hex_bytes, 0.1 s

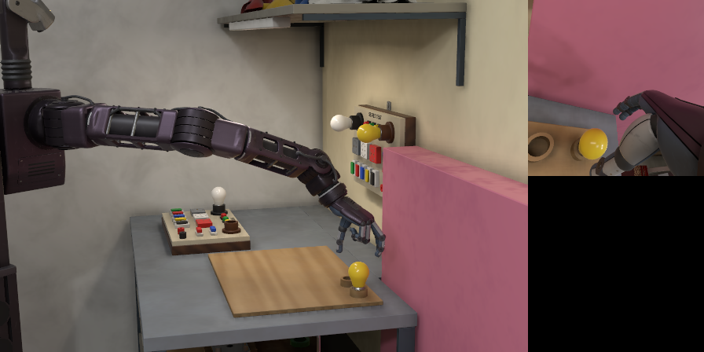R 195 451 1551, 0 100 0, 94 0 -33, 71, tips 12 -2 105, 20 81 105, 6 81 105, -8 34 56, -18 33 50. Base. Camera 564, 0 18 98, 100 2 0

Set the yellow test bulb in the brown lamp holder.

8027FF8248008008002518008138008037E27FD8007DF800800800800800800800800800800
